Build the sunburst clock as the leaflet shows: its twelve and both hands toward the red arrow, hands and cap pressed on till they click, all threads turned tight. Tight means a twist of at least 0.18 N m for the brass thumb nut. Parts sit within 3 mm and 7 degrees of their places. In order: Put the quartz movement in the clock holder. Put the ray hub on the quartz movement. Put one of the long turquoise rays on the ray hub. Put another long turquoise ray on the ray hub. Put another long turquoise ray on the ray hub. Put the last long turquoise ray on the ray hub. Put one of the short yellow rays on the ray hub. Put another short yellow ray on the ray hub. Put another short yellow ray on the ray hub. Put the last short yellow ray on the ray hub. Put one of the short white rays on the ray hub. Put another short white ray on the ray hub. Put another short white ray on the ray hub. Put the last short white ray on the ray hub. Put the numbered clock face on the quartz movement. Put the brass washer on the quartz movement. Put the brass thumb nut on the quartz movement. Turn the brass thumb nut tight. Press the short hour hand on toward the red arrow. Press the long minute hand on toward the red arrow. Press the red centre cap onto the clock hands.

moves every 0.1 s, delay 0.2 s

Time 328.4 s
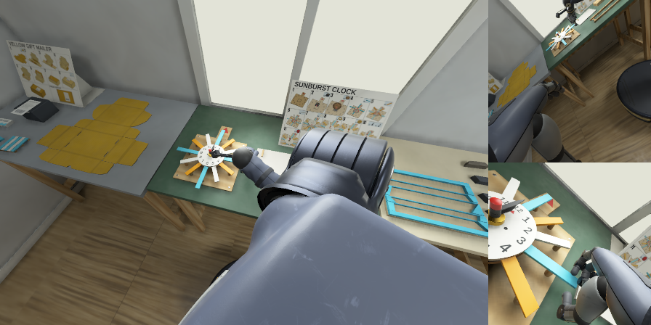C555 R501670364500600500519500598018t517524606i517570608m507544575r490540566l478539559e556631284 L395620186500600500473500404096t515529613i521378613m504377615r488377611l471382591e445585116 E446555

Ri500497499e527481537
Re524479538
Re520477538
Re517476538
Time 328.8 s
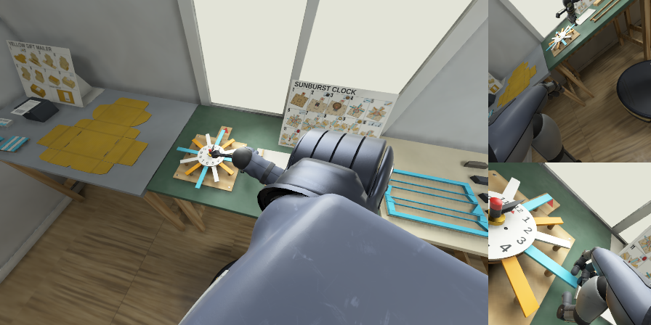C555 R501670363500600501519499598017t517524606i517570607m507544575r490540566l478539559e566626296 L395620186500600500473500404096t515529613i521378613m504377615r488377611l471382591e445585116 E446555

Re513474538
R499500499e510473538
Re506473537
Re503473535
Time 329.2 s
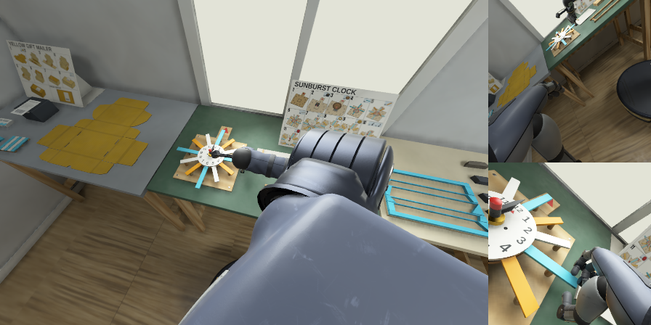C555 R502670364500600501519499598017t517524606i517570607m507544575r490540566l478539559e573616312 L395620186500600500473500404096t515529613i521378613m504377615r488377611l471382591e445585116 E446555

Re500472533
Re497473531
Re495474529
Ri500497500e494475527
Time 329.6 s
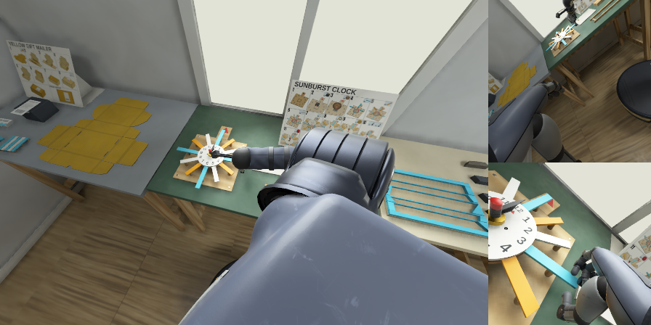C555 R501670363500600501519499598017t517524606i517570607m507544575r490540566l478539559e575604327 L395620186500600500473500404096t515529613i521378613m504377615r488377611l471382591e445585116 E446555

Re492476524
R499500499499500500500e491478521
Re491481518
Re491483516
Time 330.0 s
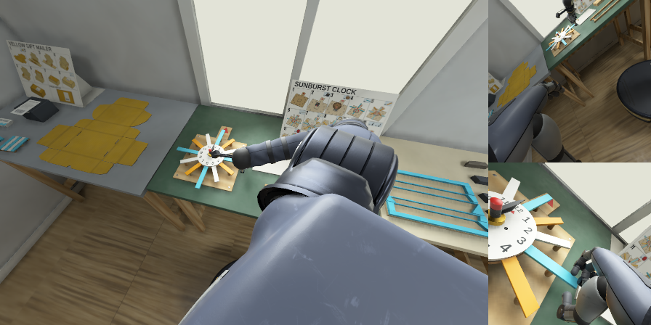C555 R501670363500600501519499598017t517524606i517570608m507544575r490540566l478539559e572593339 L395620186500600500473500404096t515529613i521378613m504377615r488377611l471382591e445585116 E446555

Re491484514
Re491485513
Re491487511
Ri500497499e491488510
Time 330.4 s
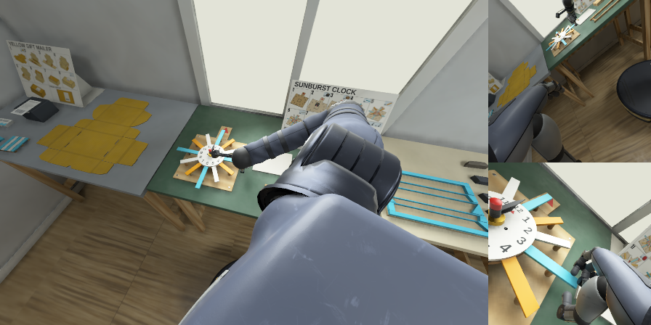C555 R501670363500600500519500598017t517524606i517570608m507544575r490540566l478539559e568586346 L395620186500600500473500404096t515529613i521378613m504377615r488377611l471382591e445585116 E446555

R499500499e491488510
Re491489509
Re491490508
Ri500498499e490490508
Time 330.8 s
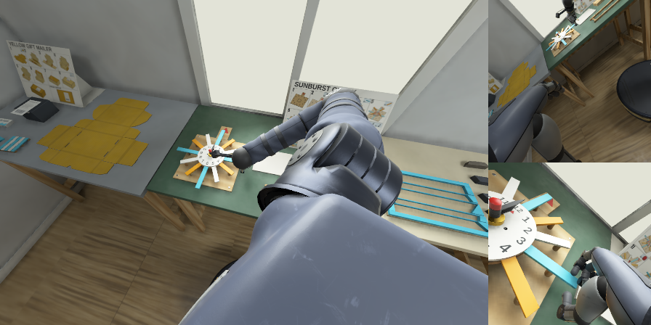C555 R502670364500600500519500598017t517524606i517569608m507544574r490540566l478539559e564580350 L395620186500600500473500404096t515529613i521378613m504377615r488377611l471382591e445585116 E446555

R499500499e490491507
R500499503e495491505
R500498507
R500487507
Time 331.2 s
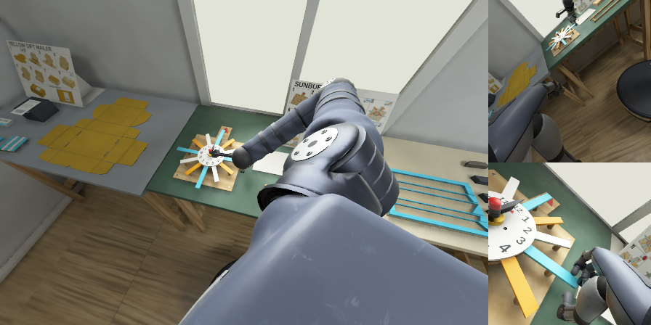C555 R502670363500600500519500598017t517524606i517569607m507544575r490540566l478539559e561576353 L395620186500600500473500404096t515529613i521378613m504377615r488377611l471382591e445585116 E446555

R500474504500502500500i500501501
R500458497500510500500i500502501
R500446491500520500500
R500438488500527500500
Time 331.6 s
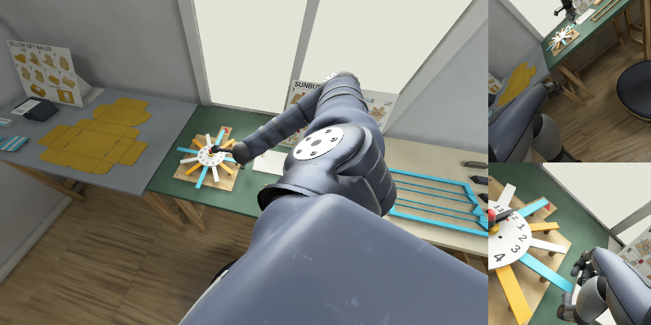C555 R502665366500600500520500598016t517524606i517568607m507544574r490540566l478539559e562572354 L395620186500600500473500404096t515529613i521378613m504377615r488377611l471382591e445585116 E446555

R500436486500529500500
R501439486500529500500
R501444488500527499500e490489507
R500458491499520499500e488482508
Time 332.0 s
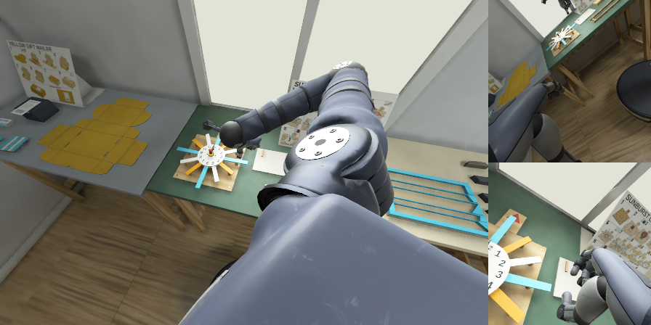C555 R502640361499600500552500585017t517524606i517569608m507544575r490540566l478539559e563566355 L395620186500600500473500404096t515529613i521378613m504377615r488377611l471382591e445585116 E446555

R499472494499513499500e488479507
R500483496500508500500e492482504
R500492499500504500500e497490502
Re497495501
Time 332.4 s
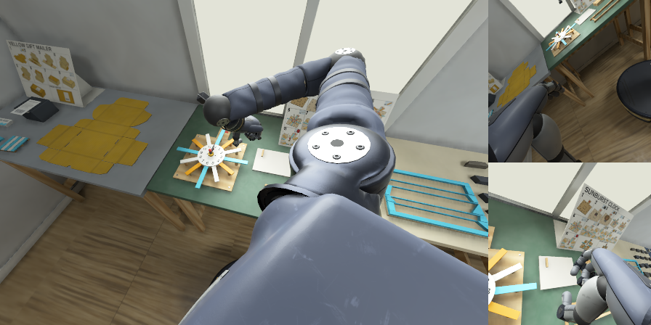C555 R503622357500600500575500566017t517524606i517569608m507544575r490540566l478539559e559560357 L395620186500600500473500404096t515529613i521378613m504377615r488377611l471382591e445585116 E446555

R500500500
hold
hold
hold
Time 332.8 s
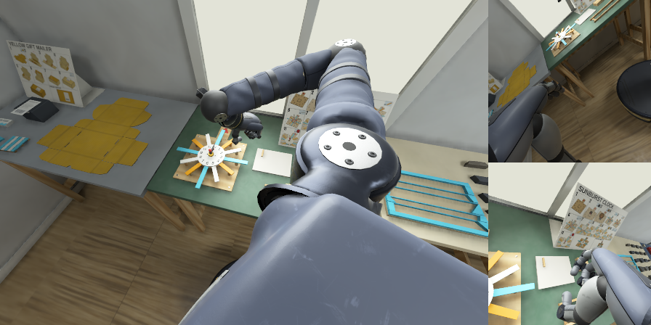C555 R502620357500600500578500563017t517524606i517569608m507544575r490540566l478539559e558557358 L395620186500600500473500404096t515529613i521378613m504377615r488377611l471382591e445585116 E446555

hold
hold
hold
hold
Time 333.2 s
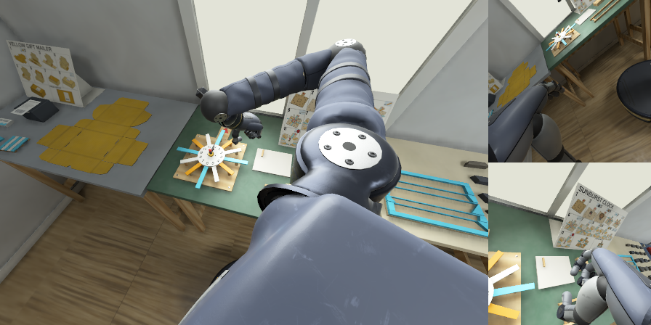C555 R502620357500600500578500563017t517524606i517569608m507544575r490540566l478539559e558557358 L395620186500600500473500404096t515529613i521378613m504377615r488377611l471382591e445585116 E446555

hold
hold
hold
hold
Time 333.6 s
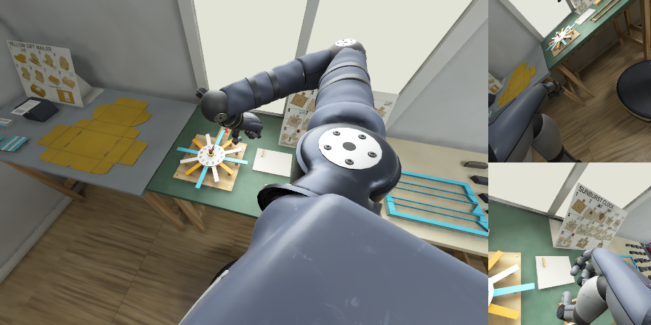C555 R502620357500600500578500563017t517524606i517569608m507544575r490540566l478539559e558557358 L395620186500600500473500404096t515529613i521378613m504377615r488377611l471382591e445585116 E446555

done
